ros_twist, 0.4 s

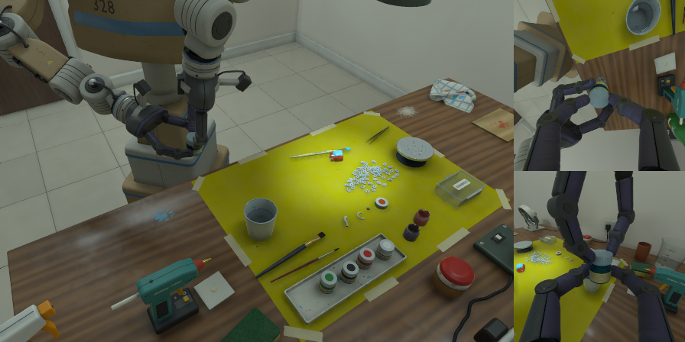R 425 282 961, 26 94 -21, 97 -26 1, 23, tips 0 -19 145, 0 20 146. L 429 292 992, -5 -21 -98, 86 48 -15, 25, tips 0 21 145, 0 -21 146. Camera 923 525 1396, -71 -16 -68, -23 97 1

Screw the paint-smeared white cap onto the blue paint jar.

right_twist: {linear: {x: 0.000, y: 0.000, z: 0.000}, angular: {x: 0.00, y: 0.00, z: 0.00}}
right_gripper: {position: 0.008}
right_thumb: {thumb_x: 0.000, thumb_y: 0.000, thumb_z: 0.000}
right_index: {index_x: 0.000, index_y: 0.000, index_z: 0.000}
left_twist: {linear: {x: -0.002, y: 0.000, z: 0.000}, angular: {x: -0.12, y: -0.41, z: -2.02}}
left_gripper: {position: 0.010}
left_thumb: {thumb_x: 0.000, thumb_y: 0.000, thumb_z: 0.000}
left_index: {index_x: 0.000, index_y: 0.000, index_z: 0.000}
